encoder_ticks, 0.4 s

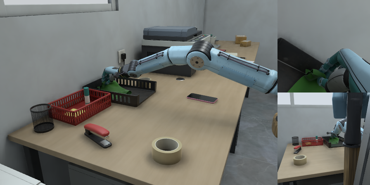R joints -9 64 -26 53 -21 -7 44, 1225 -93 60, 57 -8 -82, 81 -11 58, 1, tips 14 38 123, 21 54 125, 4 55 125, -12 50 122, -28 51 109. Torso joints 413. Camera 422 1000 483, 44 -83 -35, -89 -46 -2
1942,2778,1750,2652,1813,1972,2551,1,14,38,123,21,54,125,4,55,125,-12,50,122,-28,51,109,413

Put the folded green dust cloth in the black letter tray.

1952,2749,1790,2737,1824,1907,2485,0,16,50,119,21,47,123,4,51,123,-12,49,122,-28,51,109,413
